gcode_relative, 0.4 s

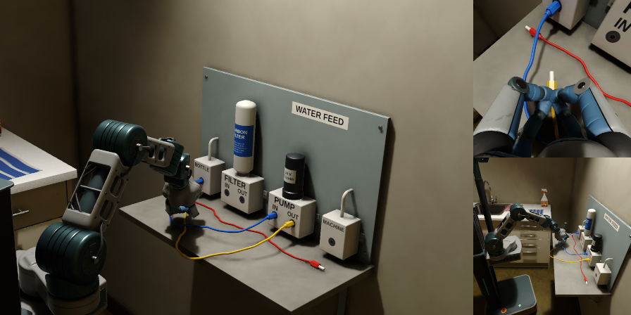R 571 -71 896, 60 21 -77, -28 -85 -45, 2, tips 0 -10 150, 5 0 148, 0 11 152, -11 0 152. Base. Camera -915 -981 1698, 84 42 -34, 46 -89 4

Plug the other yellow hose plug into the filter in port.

G91 G1 X31.8 Y-22.7 Z20.0 A-0.8 B3.2 C-20.7 S0.0
M100 (index) -1.1 0.0 -1.8
M100 (middle) 0.0 -1.0 -1.9
M100 (ring) 1.0 0.0 -0.9
